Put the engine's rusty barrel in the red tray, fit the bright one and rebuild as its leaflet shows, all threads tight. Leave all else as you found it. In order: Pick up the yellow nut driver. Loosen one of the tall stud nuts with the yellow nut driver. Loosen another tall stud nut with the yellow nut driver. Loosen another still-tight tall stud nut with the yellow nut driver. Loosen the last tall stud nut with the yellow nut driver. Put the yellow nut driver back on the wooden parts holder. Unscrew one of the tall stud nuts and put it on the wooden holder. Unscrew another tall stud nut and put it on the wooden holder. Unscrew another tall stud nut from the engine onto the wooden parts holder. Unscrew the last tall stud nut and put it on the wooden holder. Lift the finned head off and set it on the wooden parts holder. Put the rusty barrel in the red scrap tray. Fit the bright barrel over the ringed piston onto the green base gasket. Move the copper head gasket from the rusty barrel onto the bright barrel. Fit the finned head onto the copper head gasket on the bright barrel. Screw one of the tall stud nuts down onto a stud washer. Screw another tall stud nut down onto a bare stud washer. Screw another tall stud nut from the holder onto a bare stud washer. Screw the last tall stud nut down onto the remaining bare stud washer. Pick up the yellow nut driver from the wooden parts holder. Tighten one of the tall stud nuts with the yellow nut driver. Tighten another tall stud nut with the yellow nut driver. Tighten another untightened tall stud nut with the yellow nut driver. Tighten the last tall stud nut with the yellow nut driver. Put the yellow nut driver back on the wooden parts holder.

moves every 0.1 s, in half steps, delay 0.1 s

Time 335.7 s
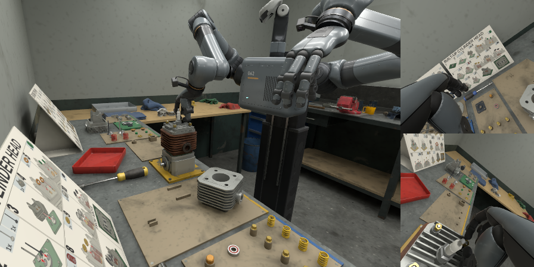C517 R482550449501600500456500590004t517532607i525561608m506544574r487540566e496458504 L546512359500600500577500564096t517513622i529394623m506393625r482393621e648488402

R498500502t500504500
R498500502502498502500t500503500
Rt501500499i500498499
R500500500500500500500t501504497i499494497m500500497r500500498
Rt501507496i499492496r500500497
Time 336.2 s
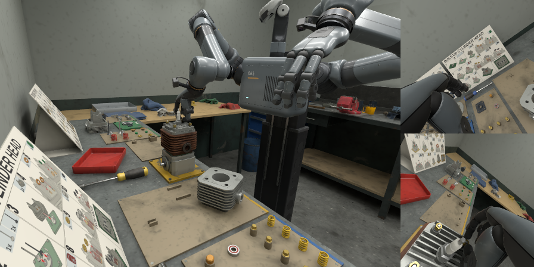C517 R482550449500600501455499590000t517536607i525560608m506544575r487540566e496458504 L546512359500600500577500564096t517513622i529394623m506393625r482393621e648488402

R498500502500498500500t501505498i500495498m500500497
R498500502500496500500m500500497r500500497
R498500502500484500500t502505498i500495498m500500497r500500497
R496502502500450500500t502506497m500500497r500500497
R494502504500420500500i500494497m500500497r500500497e499470538
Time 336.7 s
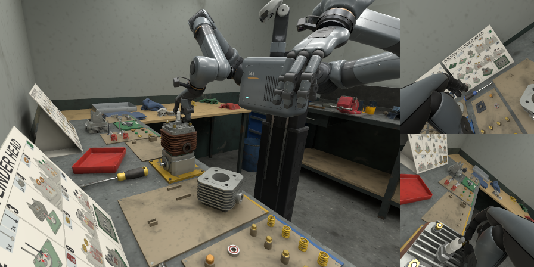C517 R482550449500600501446499584000t517537607i525558608m506544569r487540562e496456506 L546512359500600500577500564096t517513622i529394623m506393625r482393621e648488402

R494502504500408498500t502508497i499493497m500500497
R494502502502406498500t502509496m500500497r500501497
R492502503500404498500m500500497e481476566
R492504501500404498500t503509496e478482572
R492504501500406500500m500501498r500501499e472494579
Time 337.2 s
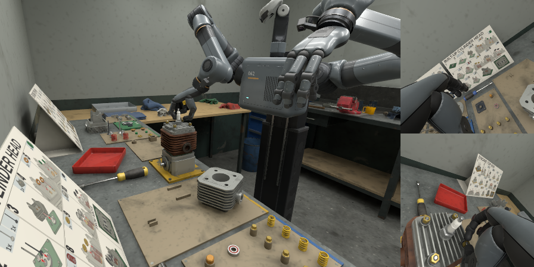C517 R481549449500600500401500513000t516537607i525557608m506544565r487541558e492449522 L546512359500600500577500564096t517513622i529394623m506393625r482393621e648488402

R494504499500406498500e457516588
R496506496502404498500e434550602
R496506496500416498500
R496506498498452498500
hold
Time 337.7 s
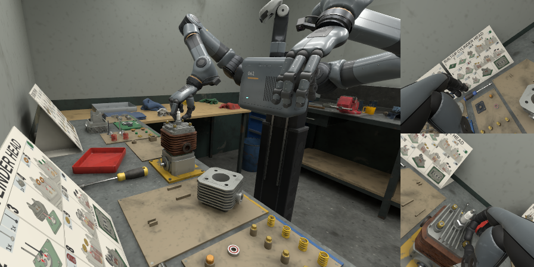C517 R480549450499600500423499437000t516537607i525558608m506545563r487542557e482456544 L545512360500600500577500564096t517513622i529394623m506393625r482393621e648488402

hold
hold
R498500498500500500500
hold
hold
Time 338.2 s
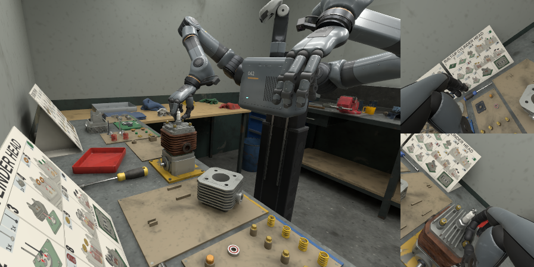C517 R480549449499600500425499434000t516537607i525558608m506545563r487542557e481457544 L546512360500600500577500564096t517513622i529394623m506393625r482393621e648488402

hold
R500500500500500500500
hold
hold
hold
R498502498500506500500t503507497r500501500
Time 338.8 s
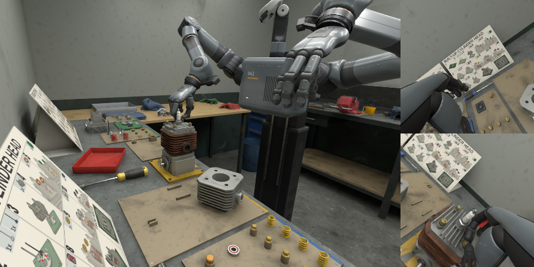C517 R480549450499600499425499434000t516538607i525558608m506545563r487542557e481457545 L546512359500600500577500564096t517513622i529394623m506393625r482393621e648488402

R498504498502518500500t502503499i500497499
R498504498502556500500t500499500i500501500r500499500
R500504500500596500500r500499500e527482409
R504504500500614502500t500498500i500503500
R506500498500618502500t500498500i500503500e537496393
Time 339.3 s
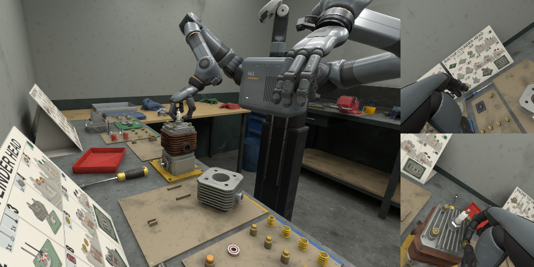C517 R480550450500600500402500479000t515536607i525558608m506545563r487542557e484455534 L546512360500600500577500564096t517513622i529394623m506393625r482393621e648488402

R506500498500620502500t501497500i501504500
R506500500500618502500t501497500i500502500e529520411
R506500500502612502500
R506498498502604500500t501498500m500499504r500499503e527522436
R506500498502574500500m500498507r500499505e530506453
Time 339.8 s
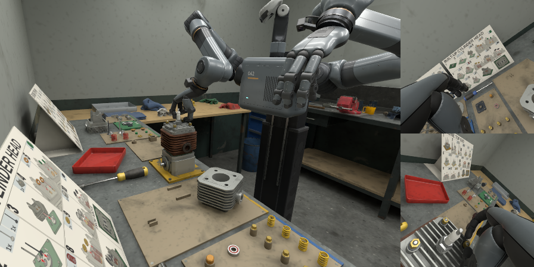C517 R482550449500600500442500582005t516532607i525562608m506545564r487541557e493458507 L546512359500600500577500564096t517513622i529394623m506393625r482393621e648488402

R504498498t501499500m500498507r500499505
R502498500500506500500m500500506r500499506
Rm500501505r500500505
R498500502
hold
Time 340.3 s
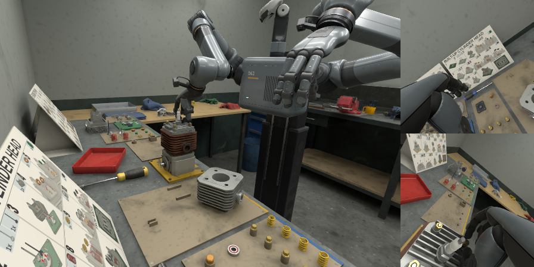C517 R482550449500600500454500589005t517531607i525562608m506544574r487540566e495458505 L546512360500600500577500564096t517513622i529394623m506393625r482393621e648488402

Rr500500501
hold
hold
hold
R498500502t500501500
Rt500505500i499496500
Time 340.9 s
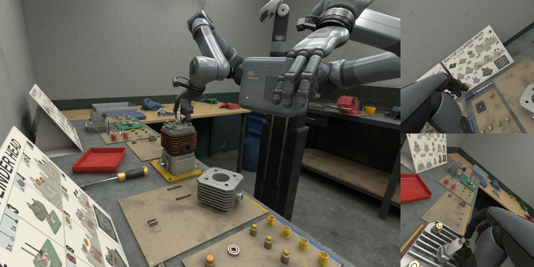C517 R482550449500600500454500589006t517531607i525562608m506544574r487540567e495458505 L546512359500600500577500564096t517513622i529394623m506393625r482393621e648488402

hold
Ri499496500
Rt500498500i499496500
Rt500499500i500499500
R500500500500498500500t501503498i500497498m500500498r500500498
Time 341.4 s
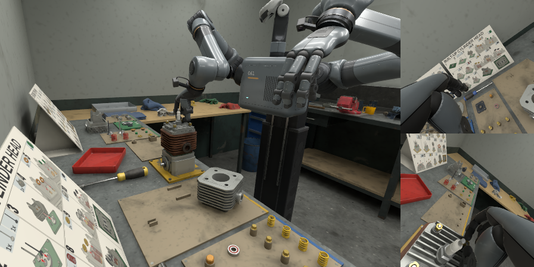C517 R482550449500600500454500589001t517533607i525557609m506544574r487540567e495458505 L546512359500600500577500564096t517513622i529394623m506393625r482393621e648488402

R502500500t501506497i500496497m500500497r500500497
R502500500500496500500t501503499i500498499m500500497
R500500500500488500500i500497499m500500497r500500497
R498500502500450500500i500496499m500500497r500500497
R494502504500406500500t500503499m500500497r500500497e496468545
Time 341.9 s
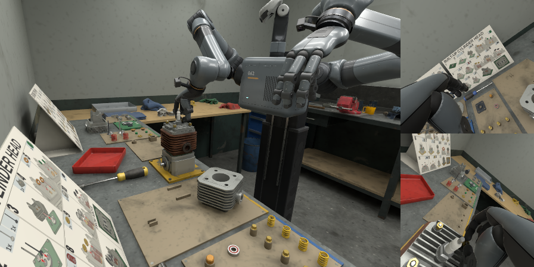C517 R482550449500600500439500579000t517535607i525557608m506544570r487541562e494457507 L546512359500600500577500564096t517513622i529394623m506393625r482393621e648488402

R494502504500386500500t500504499m500500497r500500497
R494502504502382500500i500495497m500500497
R494502502502382498500t501506498i500495497m500500497r500501497e473482589
R492502501500382498500t501507498i500494497m500500497
R496504498500382498500t501508497i499493496r500501498e447524615
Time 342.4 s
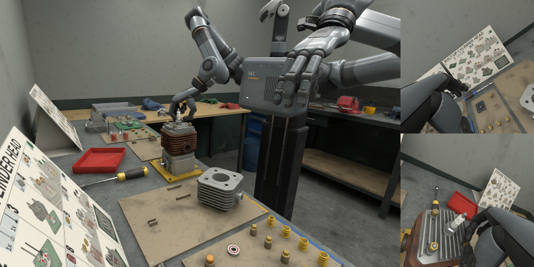C517 R481549449500600501402500482000t517535607i525556608m506544565r487541558e489451528 L546512359500600500577500564096t517513622i529394623m506393625r482393621e648488402

R496504498500390498500m500501498r500501499e436556618
R496504500500432498500r500501499
R496504502498476498500r500501499
hold
R498504502500502500500
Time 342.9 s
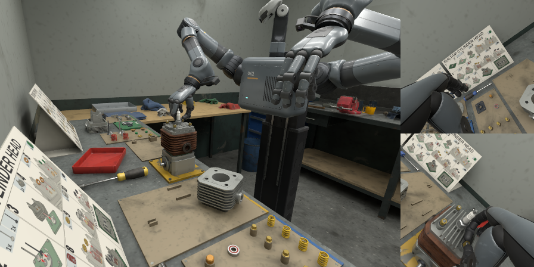C517 R480549449499600500425499434000t517536607i525556608m506545563r486543556e480458545 L546512359500600500577500564096t517513622i529394623m506393625r482393621e648488402

hold
hold
R498504502500506500500t501505498i499494497
R498504502500516500500t501502499i500498499
R498504502500556498500t500499500i500501500
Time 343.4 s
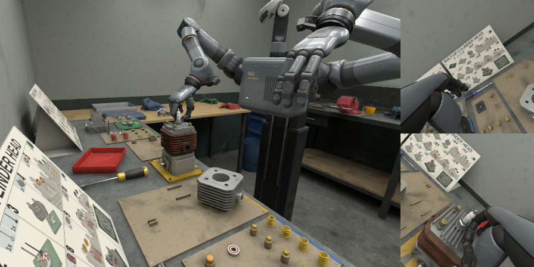C517 R480549449499600499421499438000t517536607i525557609m506545563r486543556e481458543 L546512359500600500577500564096t517513622i529394623m506393625r482393621e648488402

R498502504500596500500t500498500i500501500
R502502504502616502500t500498500i500502500e529486393
R504500500502620502500t500498500i500503500
R506498498500620502500t500497500i500503500e534506399
R506498500500616502500t500497500
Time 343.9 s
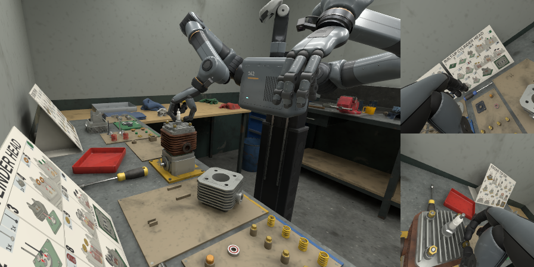C517 R481550450500600500403500523003t516533607i525560609m506545563r486543556e485456524 L546512359500600500577500564096t517513622i529394623m506393625r482393621e648488402

R506498500500604502500t500498500i500502500m500500501r500500501
R506500498502590500500m500499505r500499505e518524446
R504500498502576500500t501500501m500498507e544496448
R502500500502546500500m500499508r500499505e543484464
R502496498m500500506r500499505
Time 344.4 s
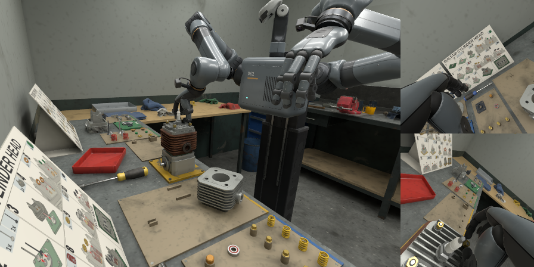C517 R482550449500600500453500589006t517530607i525562609m506543570r487542561e495458505 L546512359500600500577500564096t517513622i529394623m506393625r482393621e648488402

R500498502500502500500m500501504r500499505
hold
Rt500503500i500497500m500500502
Rt500505500i500495500m500500501
R502500498
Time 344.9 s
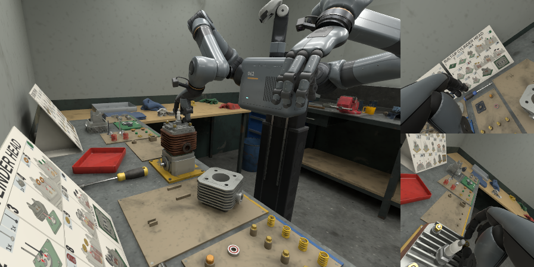C517 R482550449500600500454500589004t517532608i525560609m506544575r487541566e495458505 L546512360500600500577500564096t517513622i529394623m506393625r482393621e648488402

Rt500503500i500495500
Rt500499499i500499499
Rt501502498i500496497m500500498r500500499
R500500500500498500500t501506497i500493496m500500497r500500497
Rt501508496i499492496m500500497
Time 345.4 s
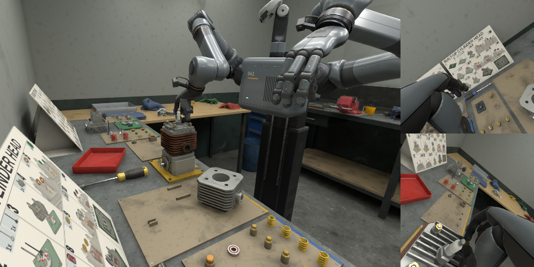C517 R482550449500600500454500589000t518535607i525557608m506544573r487541565e495458505 L546512359500600500577500564096t517513622i529394623m506393625r482393621e648488402

R502500500500498500500t501507497m500500497r500500497
R502500500500496500500t501508497i499492496m500500497r500500497
R500500500500484500500m500500497
R498500502500444500500m500500497r500500497
R496502502500404500500t502507497m500500497e494466547
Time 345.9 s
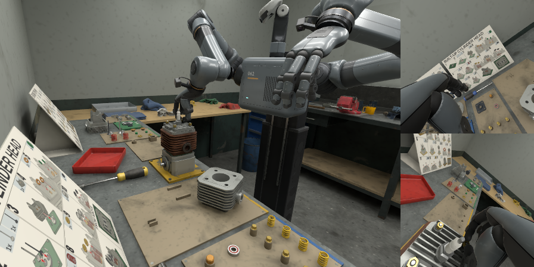C517 R482550449500600500437500578000t516536607i525556608m506544568r487541561e495456507 L546512359500600500577500564096t517513622i529394623m506393625r482393621e648488402

R494502504500386500500i499491496m500500497r500501497
R492502503500384498500
R492502501502384498500m500500497r500501498e471484591
R494504500502382498500e468494599
R496504498500382498500e447526613
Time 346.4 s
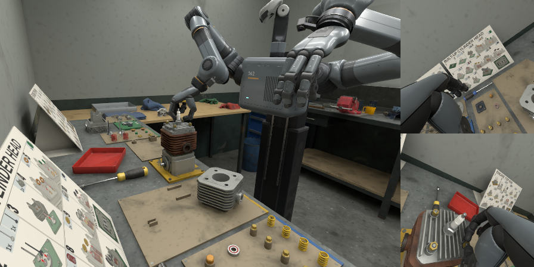C517 R480549449500600501402500480000t516535607i525555609m506544564r487542557e489450529 L546512359500600500577500564096t517513622i529394623m506393625r482393621e648488402

R498506498500394498500e431560616
R498504500500436498500
R498504502500478500500
hold
hold
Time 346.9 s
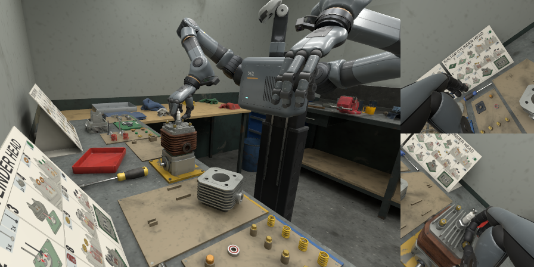C517 R480549449499600500425499434000t516535607i525555609m506544564r487542557e480458544 L546512359500600500577500564096t517513622i529394623m506393625r482393621e648488402

R502500500500500500500
hold
R500500500
hold
Rt503506497i500493495m500501500r500501499
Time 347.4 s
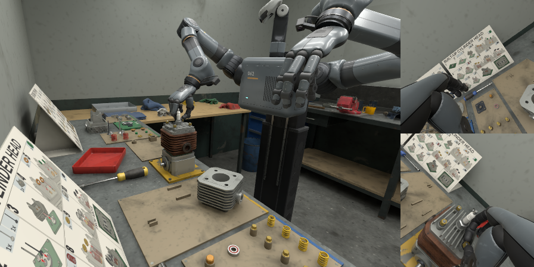C517 R480549449499600500425499434000t516535607i525556609m506544564r487542557e480458544 L546512359500600500577500564096t517513622i529394623m506393625r482393621e648488402

R500502502500506498500t501502499i500497498r500501500
R498504504500514498500t500499500i500501500m500499500r500499500
R498504504500552500500i500501500m500499500r500499501
R500502504500594500500t500498500i500502500e523482414
R504500502500614502500t500497500i500502500
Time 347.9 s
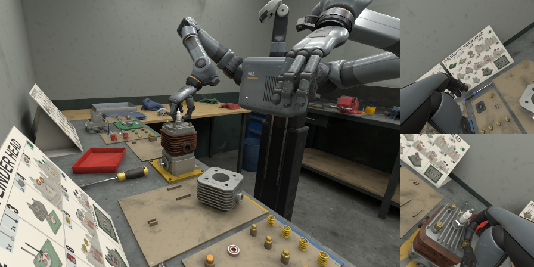C517 R480550450501600500406501467000t516534607i525557609m506544564r487542557e482456535 L546512360500600500577500564096t517513622i529394623m506393625r482393621e648488402

R506498500500618504500t500495500i500505500m500500501r500500501e537492393
R508498499500618504500t501495500m500500506r500499505
R508498499500618502500t501497501m500500508r500498506e531516411
R506500498500612500500t501500501m500499507r500499506e524524424
R506500498502606500500m500500505r500500504e531516433
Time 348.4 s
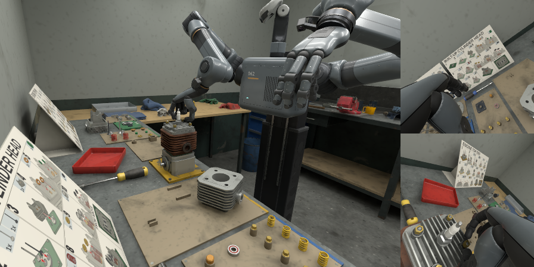C517 R482550449500600499427500568007t517529608i525562609m506543571r487540563e490458511 L546512359500600500577500564096t517513622i529394623m506393625r482393621e648488402

R504498498502576500500r500500503e540500449
R502496498500534502500t500501500m500501502
hold
R500500502500502500500
Rm500500501
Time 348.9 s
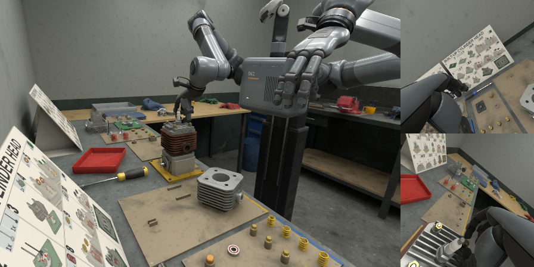C517 R482550449500600500454500589006t517530608i525562609m506544574r487540566e495458505 L546512359500600500577500564096t517513622i529394623m506393625r482393621e648488402

Ri500499500
Rt500504500i499495500
Rt500505500
Ri499495500
R498500502500498500500t500503500i500499500
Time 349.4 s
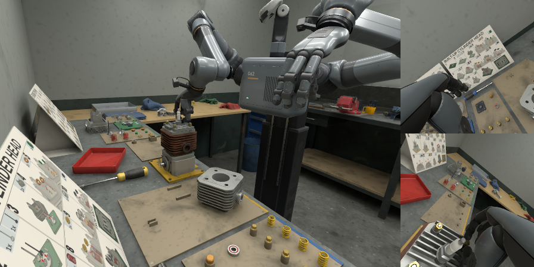C517 R482550449500600500455500589000t517534608i525558610m506544575r487540566e495458505 L546512359500600500577500564096t517513622i529394623m506393625r482393621e648488402

R498500500t500498500i500498499
Rt501502498i500496497m500500499
Rt501506496i499493496m500500497r500500497
R500500500500498500500t501506497
Rt501502499i500497499m500500497r500500497
R502498500500496500500m500500497r500500497
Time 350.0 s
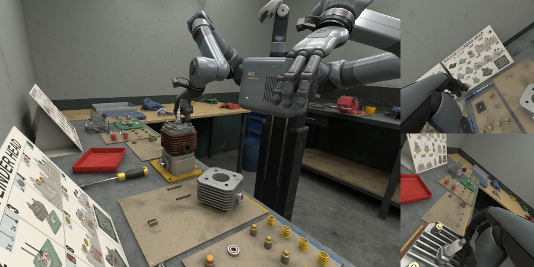C517 R482550449500600500453500588000t517535607i525556608m506544572r487540564e495458505 L546512359500600500577500564096t517513622i529394623m506393625r482393621e648488402

R500500500500466500500m500500497r500500497
R496500502500420498500t501504499i500495498m500500497r500500497e497470536
R494498504500392498500m500500497r500500497
R494500504500384500500t501505498i499494497m500500497
R494502502500382500500t502506498m500500497r500501498e477478584
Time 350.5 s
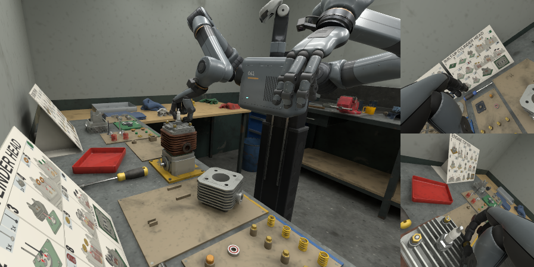C517 R481550450500600500411500545000t517534607i525556609m506544568r487540559e492452516 L546512359500600500577500564096t517513622i529394623m506393625r482393621e648488402

R494502500500382498500t502507497i500494496m500500497
R496502498500382498500t502508497i500493496r500501499
R498502498500384498500t502509496i500492496m500501498r500501499e438546620
R498502500500414498500r500501499e444558597
R496502500498460500500r500501499
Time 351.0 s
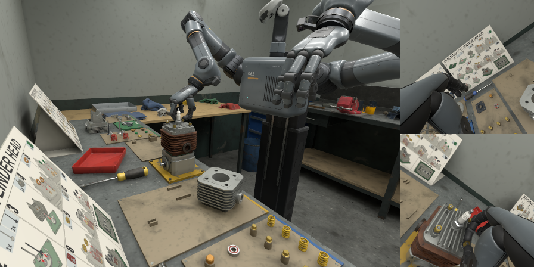C517 R480549449500600500418500442000t517535607i525556609m506545564r487542557e481458543 L546512359500600500577500564096t517513622i529394623m506393625r482393621e648488402

Ri499491495
R500502500
Rt502507497
R498502502500504498500t501503499i500496498
R498502502500508498500t501500500i500500501
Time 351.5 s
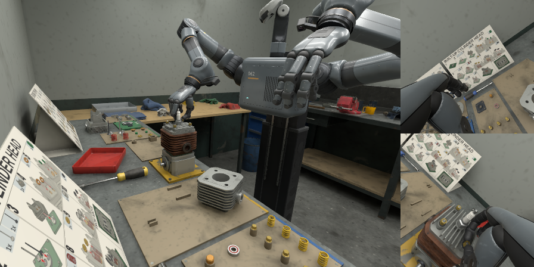C517 R480549449499600500424499435000t517535607i525556609m506545563r486542556e480459545 L546512359500600500577500564096t517513622i529394623m506393625r482393621e648488402

R500502502502538500500t500499500i500501500
R500502502500582500500t500498500i500502500e518482422
R502500502500610502500t500498500i500502500
R504500502500618502500t500496500i500504500e535490391
R508500499500618502500t500496500
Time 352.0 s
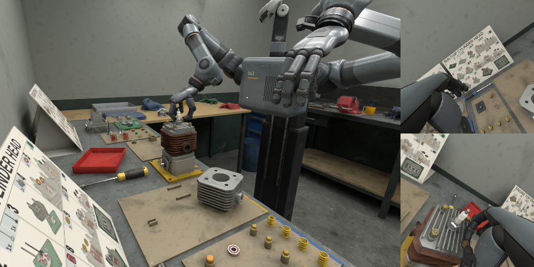C517 R480550450500600500402500482002t516533607i525558609m506545563r486542556e483456531 L546512360500600500577500564096t517513622i529394623m506393625r482393621e648488402

R508498497502618502500t500496500
R506498498502608502500t500499500i500502500m500499504r500499503e526522422
R504498498502594502500t500501501m500498507r500499505
R504500498502584500500t501501501m500498507r500499505e532506449
R504500498500558500500m500500506r500499506e543486460
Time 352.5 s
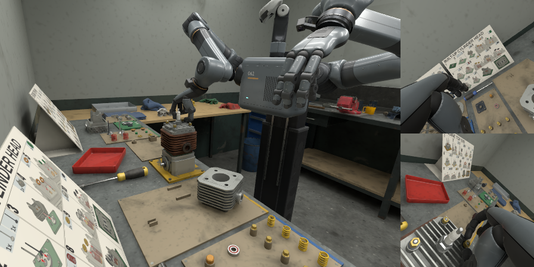C517 R482550449500600501439500579006t516530607i525562609m506543568r487541560e492460507 L546512359500600500577500564096t517513622i529394623m506393625r482393621e648488402

R502496498m500501505r500499505
R500496500500504500500r500499504
hold
Rt500501500i500498500m500500501r500500501
Rt500505500i500494500
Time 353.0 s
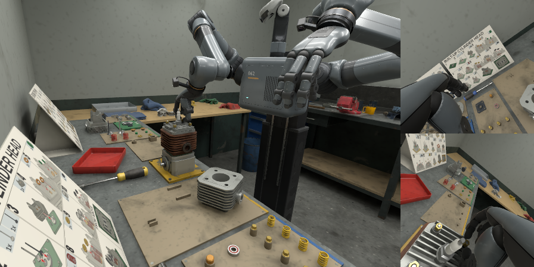C517 R482550449500600500455500589007t517530608i525562609m506544574r487540566e495458504 L546512359500600500577500564096t517513622i529394623m506393625r482393621e648488402

hold
R502500500i500494500
Rt500503500i500499499
Rt500500499i500497498
R500500500500498500500t501503497i500494496m500500497r500500498
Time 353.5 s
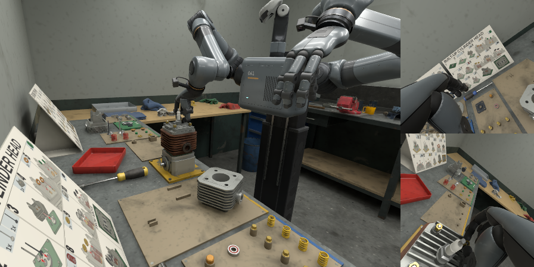C517 R482550449500600500455500589000t517534608i525558610m506544575r487540566e495458504 L546512359500600500577500564096t517513622i529394623m506393625r482393621e648488402

Rt501505496i499492495r500500497
Rt501503498i500495497m500500497
R502500500500498500500t500503499i499494498m500500497r500500497
R502500500500494500500m500500497r500500497
R500500500500460500500t501504499m500500497r500500497
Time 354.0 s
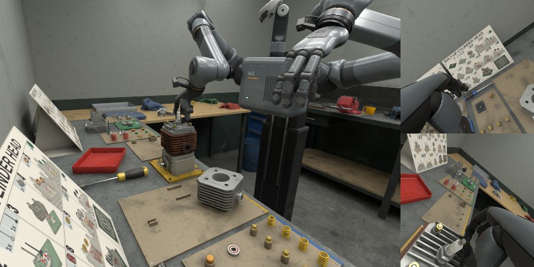C517 R482550449500600500453500588000t517534606i525557609m506544571r487540563e495458505 L546512359500600500577500564096t517513622i529394623m506393625r482393621e648488402

R496500502500416500500t501505498i499494496m500500497r500500497e499470538
R494500504500390500500i499493496m500500497
R494500504500382500500t502507498i500492496m500500497r500501497
R494500502500382498500t502508497i499492495m500500497e475476586
R494500500500382498500
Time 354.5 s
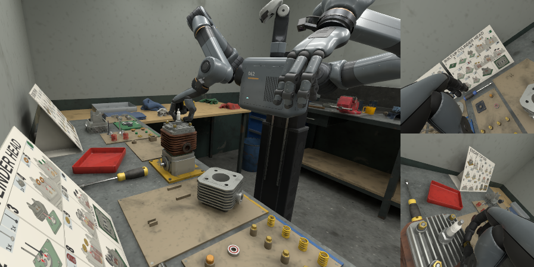C517 R481550449500600500402500522000t516535607i525555609m506544566r487541558e491451521 L546512359500600500577500564096t517513622i529394623m506393625r482393621e648488402

R496500500500382498500m500501498r500501499
R498502498500382498500e434550622
R498500500500416500500e444558595
R496500502498464500500
hold
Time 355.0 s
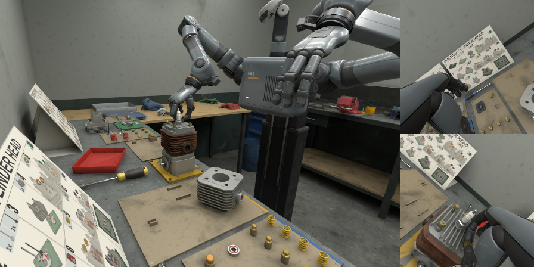C517 R480550449499600500424500435000t516535607i525555608m506545563r487542557e480458544 L545512360500600500577500564096t517513622i529394623m506393625r482393621e648488402

hold
R498500502500506500500t502505498i499494497r500501500
R498500502500516500500t501502499i500497499
R500500504500554500500t500499500i500501500r500499500
R502500504500596500500t500499500r500499500e523480414
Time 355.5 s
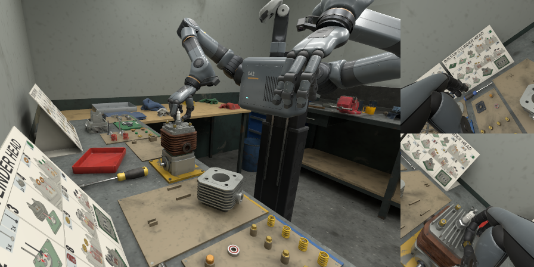C517 R480550449499600500421500439000t516535607i525555609m506545563r486543557e480458543 L546512359500600500577500564096t517513622i529394623m506393625r482393621e648488402

R504500502500614502500t500498500i500502500
R506498500500616502500t500498500i500502500e535494395
R506498500500618502500t500496500i500504500
R506498500500616502500t501496500
R506500498502600502500t501498500i501503500m500500502r500500502e522522432
